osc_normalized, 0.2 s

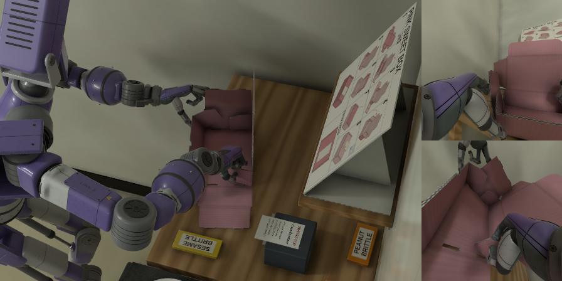R 599 -80 875, 41 -7 -91, 50 85 16, 0, tips 15 37 106, 19 50 109, 7 46 62, -10 43 56. L 526 160 900, 65 -48 -59, -76 -35 -54, 86, tips 15 3 125, 23 -97 126, 6 -98 125, -10 -40 66. Base. Camera 418 -1266 2304, 6 68 -73, 99 -13 -4

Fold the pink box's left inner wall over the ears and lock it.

[0.000, 0.000, 0.000, 0.000, 0.000, 0.000, 1.00, 0.000, 0.000, 0.000, 0.000, 0.000, 0.000, 0.000, 0.000, 0.000, 0.000, 0.000, 0.000, 0.025, -0.014, 0.035, 0.004, 0.014, -0.039, -0.42, 0.000, -0.011, 0.000, -0.001, 0.003, 0.000, 0.000, 0.013, 0.002, 0.000, 0.000, 0.000, 0.000, 0.000, 0.000]
